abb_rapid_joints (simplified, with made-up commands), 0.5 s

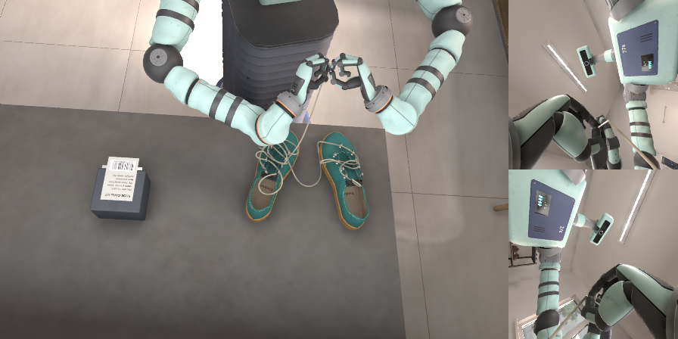R joints 63 44 -61 87 -19 89 20, 408 -10 268, -24 96 -13, -48 0 88, 0, tips 16 31 91, 16 43 92, 5 37 56. L joints 74 36 -70 72 -22 105 16, 421 -19 276, -41 -90 -17, 50 -7 -87, 0, tips 15 -31 90, 16 -44 92, 6 -37 55. Torso joints 250. Base. Camera 917 -356 1014, -36 14 -92, 23 97 6
T_ROB_R: MoveAbsJ [62.8,44.5,-60.9,86.9,-18.6,88.6,20.5], v10, fine, tool0;
T_ROB_R: g_MoveTo 0.0;
T_ROB_R: Set_thumb [15.7,31.5,90.6];
T_ROB_R: Set_index [16.2,43.3,92.3];
T_ROB_R: Set_middle [5.2,36.9,56.5];
T_ROB_L: MoveAbsJ [74.3,36.0,-69.7,72.0,-22.3,104.6,15.7], v10, fine, tool0;
T_ROB_L: g_MoveTo 0.0;
T_ROB_L: Set_thumb [14.8,-31.2,90.3];
T_ROB_L: Set_index [15.9,-43.6,91.8];
T_ROB_L: Set_middle [5.7,-36.8,54.9];
Set_torso [249.9];
Set_base [0.0,0.0,0.0];

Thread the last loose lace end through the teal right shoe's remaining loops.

T_ROB_R: g_MoveTo 0.1;
T_ROB_R: Set_thumb [16.3,35.0,88.7];
T_ROB_R: Set_index [16.6,40.3,90.5];
T_ROB_R: Set_middle [5.2,37.1,56.7];
T_ROB_L: g_MoveTo 8.3;
T_ROB_L: Set_thumb [14.7,-25.0,90.8];
T_ROB_L: Set_index [14.9,-53.5,91.8];
T_ROB_L: Set_middle [5.7,-36.8,59.3];
